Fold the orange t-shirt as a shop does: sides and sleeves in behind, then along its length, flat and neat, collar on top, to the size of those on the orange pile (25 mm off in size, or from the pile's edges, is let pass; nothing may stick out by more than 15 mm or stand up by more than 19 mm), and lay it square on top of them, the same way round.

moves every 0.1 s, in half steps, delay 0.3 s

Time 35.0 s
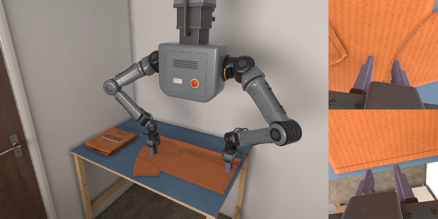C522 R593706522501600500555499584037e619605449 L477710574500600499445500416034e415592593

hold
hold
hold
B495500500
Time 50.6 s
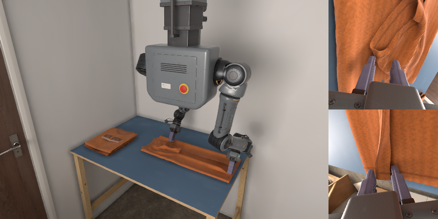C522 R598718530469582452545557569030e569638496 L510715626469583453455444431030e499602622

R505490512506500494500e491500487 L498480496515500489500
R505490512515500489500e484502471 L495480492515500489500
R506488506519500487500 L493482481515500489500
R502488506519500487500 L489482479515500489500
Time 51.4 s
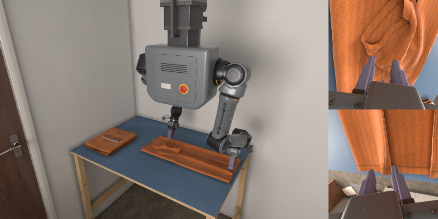C522 R601713535478592467550540577030e564638490 L508707622481594471449465421030e469591632

R496484496519502487500 L478492464515500489500
R492484497519500487500 L477494462515500489500
R492482495519500487500 L477498462515500489500
R492482495519500487500 L479500462515500489500
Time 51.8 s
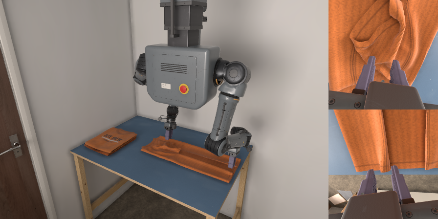C522 R600709535488597481554523581030e560637479 L503704614488598483447479418030e455589631

R492484493517500489500 L479504462515500489500
R492488493513500493500 L478506464515500491500
R494490498510500495500 L478510466511500493500
R494492500506500496500 L478514466506500496500
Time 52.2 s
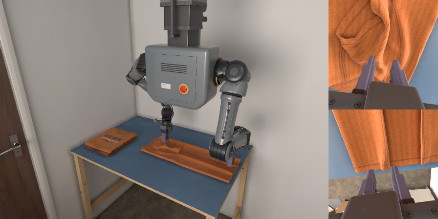C522 R598705534497600495555506583030e565634463 L498704606496600494446493416030e445588628

L480518467
R498500500502500500500 L480522469
L482528475
L488532477e504514494
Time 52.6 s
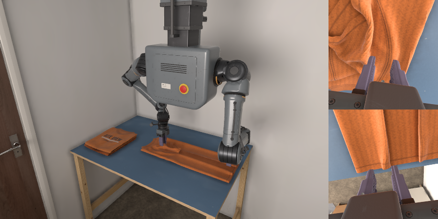C522 R597704534500600499555501584030e569632456 L494707598499600500446500416030e440590625

R502500500 L491532483e508514497
L493530489e506516494
L495528492e506516494
L496524494e506512496
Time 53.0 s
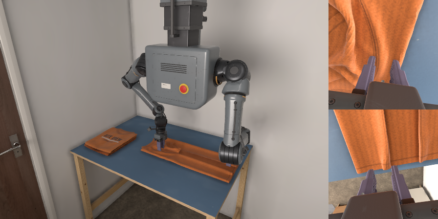C522 R597704534500600500555500584030e570632456 L491714593499600500446500416030e440593623

L498520498e506510496
L500516500e506508498
hold
hold
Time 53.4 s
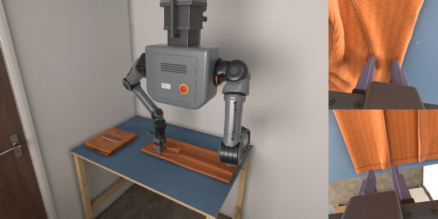C522 R597704534500600500555500584030e570632456 L490719592499600500446499416030e442596622

L500500500
hold
L502500500
L504500504
L505500508
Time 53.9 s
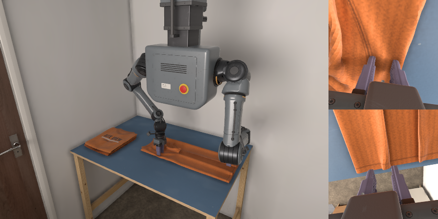C522 R597704534500600500555500584030e570632456 L490721592499600500446499416030e442597622

L507500511
L509500515
L513500519
L515500521
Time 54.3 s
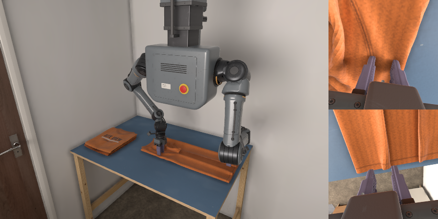C522 R597704534500600500555500584030e570632456 L491721593499600500446500416030e443597622

L515500521500502498500
L516500523
L516500525
L516500525
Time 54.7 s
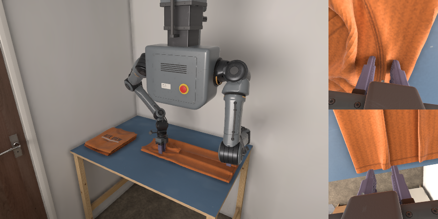C522 R597704534500600500555500584030e570632456 L494721598500600500445500416030e444597623

L514500523
L516500523
L516500525
L516500525
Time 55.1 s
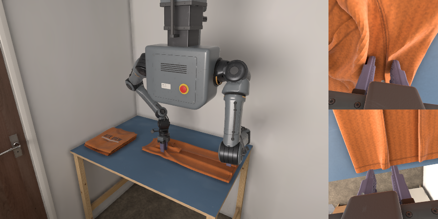C522 R597704534500600500555500584030e570632456 L497720603500600500445500417030e447597624

L516500523
L516500523e518496507
L516500525e517496509
L516500525
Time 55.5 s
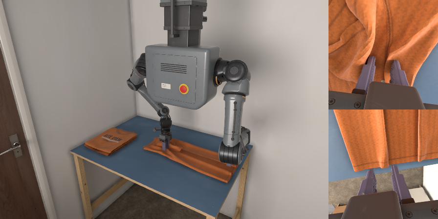C522 R597704534500600500555500584030e570632456 L501720608500600500445500417030e449597625

L514500523
L515500521
L515500519
L513500517
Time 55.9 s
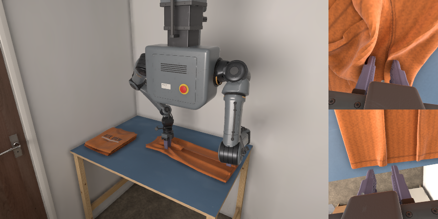C522 R597704534500600500555500584030e569632456 L504720614500600500445500416030e453596627

L507500513
L505500508
hold
hold
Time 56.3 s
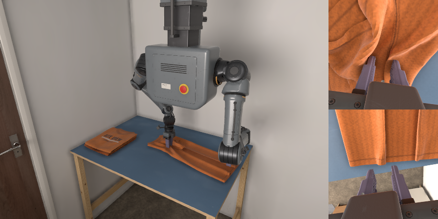C522 R597704534500600500555500584030e570632456 L507720617500600500445500417030e455596627

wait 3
L500494502
L500486502
L502478504
L502472504
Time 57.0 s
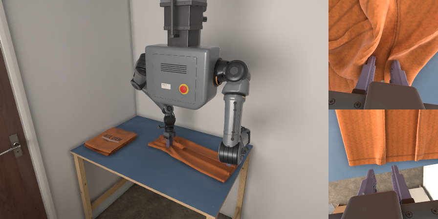C522 R597704534500600500555500584030e570632456 L507720618500600500445500417030e455596627

L503470508
L507470513500500500503
L509472519
L511474521500500500508
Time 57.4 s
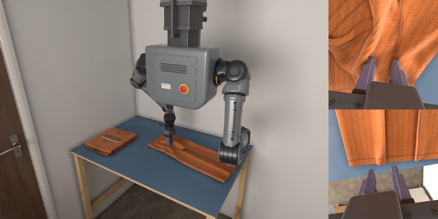C522 R597704534500600500555500584030e569632456 L507715619500600500445500417030e453593628

L512476525
L516476531500500500508
L518480535e515484511
L517482537500500502505
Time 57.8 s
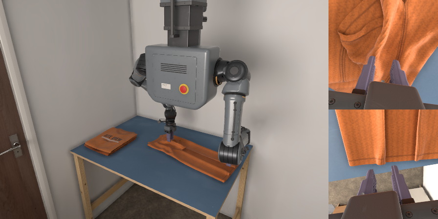C522 R597704534500600500555500584030e570632456 L509709623501600500445500417038e452590630

L519484539
L521488540
L516492531
L512494523
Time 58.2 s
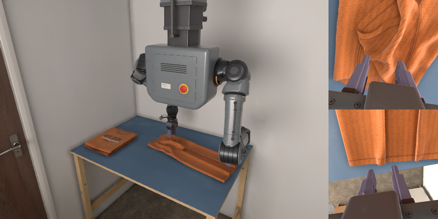C522 R597704534500600500555500584030e570632456 L513704631500600500445500416048e456587632

L505496512
hold
hold
hold
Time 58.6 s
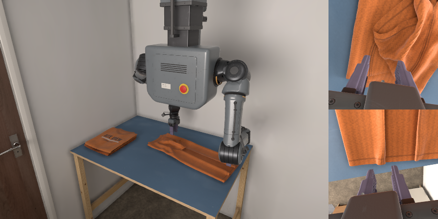C522 R597704534500600500555500584030e570632456 L517702637500600500445500417048e459586633

L502504496502494500500
L505506492502490500497
L507508486500484500500
L507510484500478500500
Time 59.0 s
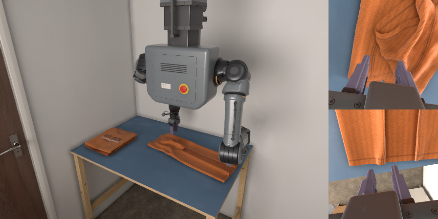C522 R597704534500600500555500584030e570632456 L517703637500600501447500415048e459587633

L509512483500474500496
L509516481500470498493
L509516483500470498500
L507516484500470500496
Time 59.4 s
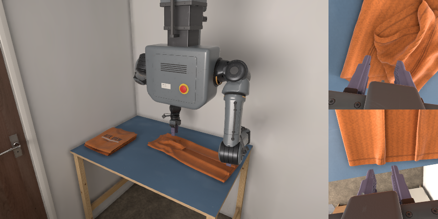C522 R597704534500600500555500584030e570632456 L518705634499600501461500408042e460590632

L509516487500468500500
L507520484500468500500e510514495
L507520486500470500500
L505518490500470500500
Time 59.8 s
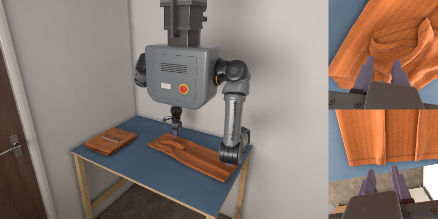C522 R597704534500600500555500584030e570632456 L520709630500600501484501401034e461594630

L503520492500470500500
L505520492500470500500
L505520492500476500500
L502520494500484500500
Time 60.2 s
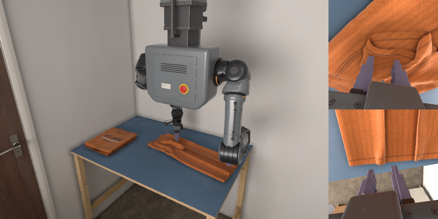C522 R597704534500600500555500584030e570632456 L521713628500600501507501400034e462597628

L500520498
L502518498
L502514498
L500510500
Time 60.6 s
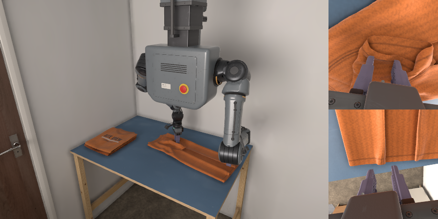C522 R597704534500600500555500584030e570632456 L522718627499600501521501402034e464601626

hold
hold
hold
L500500500
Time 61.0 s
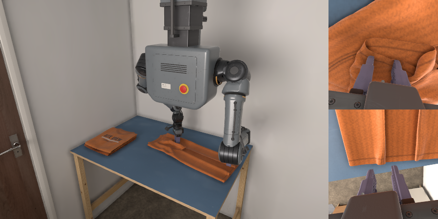C522 R597704534500600500555500584030e570632456 L522720627499600501520501402034e465602626

L500502500
hold
hold
L500502500
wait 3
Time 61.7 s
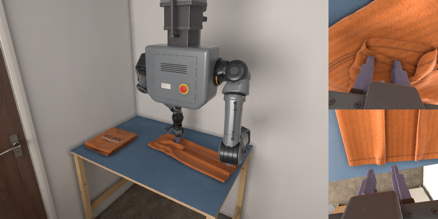C522 R597704534500600500555500584030e570632456 L522720627499600501520501402034e465602625

L500502500
hold
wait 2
L500502500
hold
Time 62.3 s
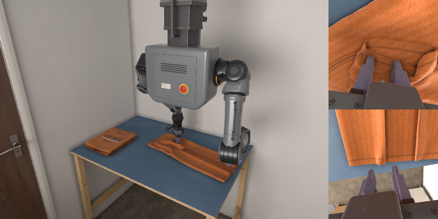C522 R597704534500600500555500584030e570632456 L522721627499600501520501402034e465603625

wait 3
L500502500
hold
hold
L500502500
hold
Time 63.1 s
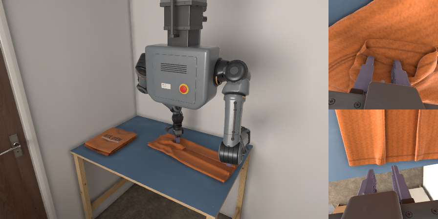C522 R597704534500600500555500584030e570632456 L522721627499600501520501402034e465603625

hold
hold
L500502500
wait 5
L500502500
hold
hold
hold
L500502500
hold
hold
L500502500
hold
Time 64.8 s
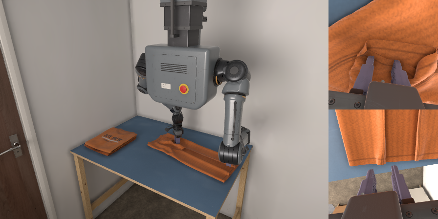C522 R597704534500600500555500584030e570632456 L522722627499600500520501402034e466603625

hold
L500502500500500500494
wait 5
L500504500500498500495
hold
L500502498500500500494
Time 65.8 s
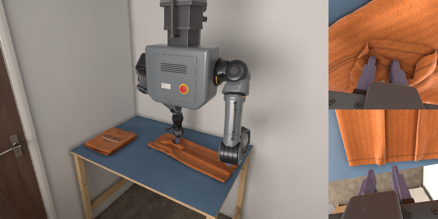C522 R597704534500600500555500584030e570632456 L522722627499600501520501402029e466603625

hold
L498502498500500500495
hold
L500504498500500500496
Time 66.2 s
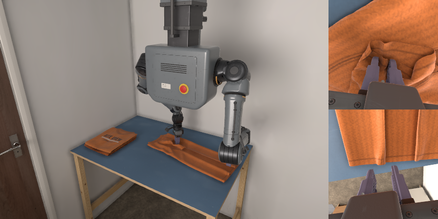C522 R597704534500600500555500584030e570632456 L522722627500600501521501402018e466603625

hold
L500502498500500500496
hold
L498504500
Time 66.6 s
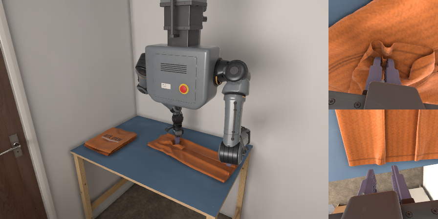C522 R597704534500600500555500584030e570632456 L522722627500600501521501402011e465603625

hold
L498502500
hold
L500502498500500500490
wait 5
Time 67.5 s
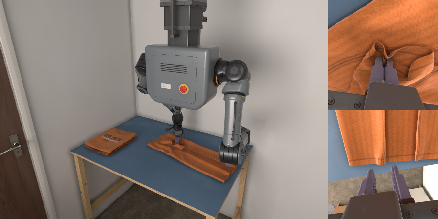C522 R597704534500600500555500584030e570632456 L522722627500600501521501402006e465603625

L498502500
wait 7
L498496500500502500500
L498492498500506500500
L496484498500510500500
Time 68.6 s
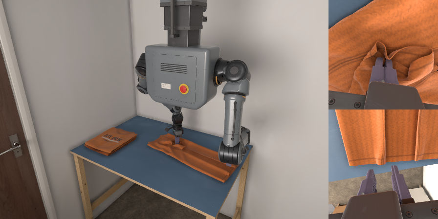C522 R597704534500600500555500584030e570632456 L522722627500600501521501402004e465603625

L494476498500512500500
L490472497500514500500
L490472495500514502500
L490472493500514502500
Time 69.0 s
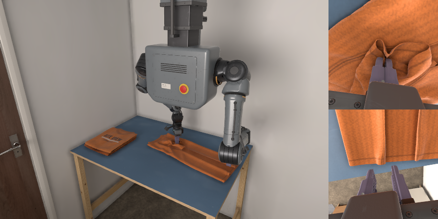C522 R597704534500600500555500584030e570632456 L521718626500600501515501401004e463601626

L490470493498514500500
L487470491498514500500
L485472491500514500500
L485472489500514500500
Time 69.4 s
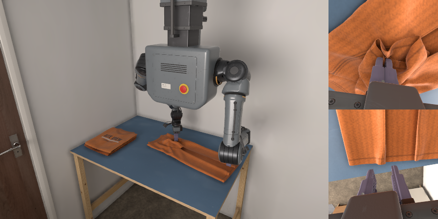C522 R597704534500600500555500584030e570632456 L519712625500600500504500400004e459597628

L483470489500514500500
L483470491500514500500
L483474489500512500500
L487480491500510500500
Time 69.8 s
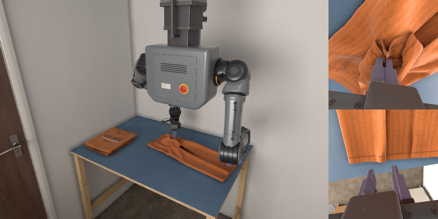C522 R597704534500600500555500584030e570632456 L516705622500600500493500400004e454593629

L490486493
L494494498498504502500
L498498500
L500500500500500500500
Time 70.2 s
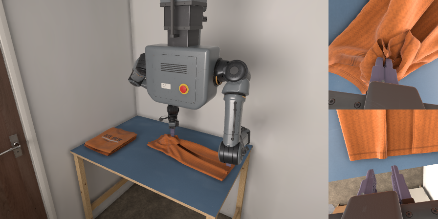C522 R597704534500600500555500584030e570632456 L513700620500600500486500401004e450590629

hold
hold
hold
hold
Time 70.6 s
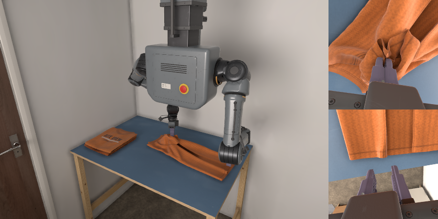C522 R597704534500600500555500584030e570632456 L512700620500600500486500401004e450590629

L500500500
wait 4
L504504502
L508508505500498500500
L512514507500494500500e518504503
L513520509500490500500
L515522513500488500500
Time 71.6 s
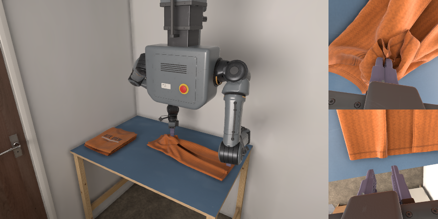C522 R597704534500600500555500584030e570632456 L513701621500600500487500401004e451591629

L517524511500488500500
L517526511502488500500
L515526509502488500500
L514524507500488500500
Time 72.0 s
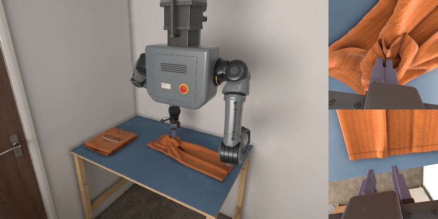C522 R597704534500600500555500584030e570632456 L517706623500600500495500400004e456593629

L512524507500488500500
L511524509500488500500
L512524507500488500500
L510522507500488500500
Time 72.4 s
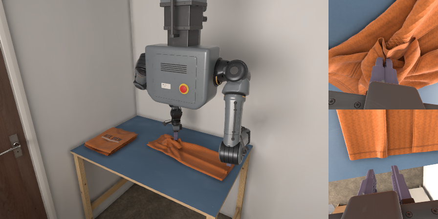C522 R597704534500600500555500584030e570632456 L520712625500600500505500400004e460597628

L508522507500488498500
L506522506500488498500
L504520502500490500500
L504514500500492500500
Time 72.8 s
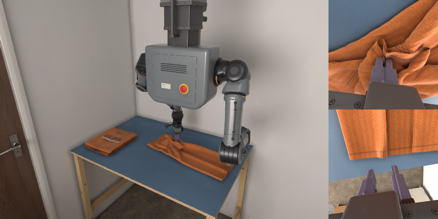C522 R597704534500600500555500584030e570632456 L522717627500600500514500401004e463601626

L502510502
L502506502500498500500
hold
hold
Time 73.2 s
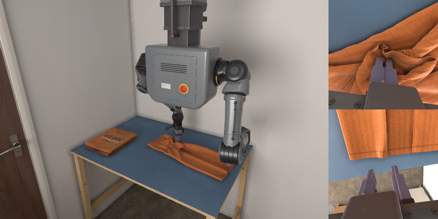C522 R597704534500600500555500584030e570632456 L522720627500600500520500402004e465602625

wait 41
L500500500502500500510
L500498500502500500516
L502498500
L502498502500500500516
